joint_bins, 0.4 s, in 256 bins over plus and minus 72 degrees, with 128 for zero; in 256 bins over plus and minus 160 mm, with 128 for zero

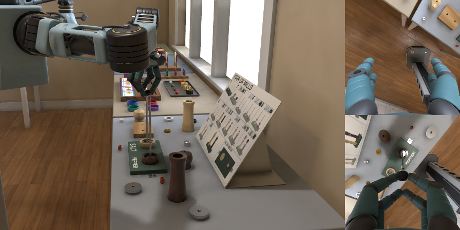R joints 76 76 -68 129 -84 95 50, 366 -254 257, -1 9 -100, -100 -6 0, 16, tips 18 -15 131, 19 17 131, -19 8 128, -19 -7 128. L joints 136 79 -114 126 -71 102 -42, 355 300 341, 0 0 -100, 0 -100 0, 112, tips 19 66 131, 19 -66 131, -19 -66 131, -19 66 131. Torso joints 753. Base. Camera -269 -1203 542, 59 75 -31, 79 -62 1

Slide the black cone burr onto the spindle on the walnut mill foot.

122 145 130 120 153 111 103 3 128 128 128 128 128 128 128 128 128 128 128 128 128 128 128 128 128 128 128 255 128 128 128 128 128 128 128 128 128 128 128 128 128 128 128 128
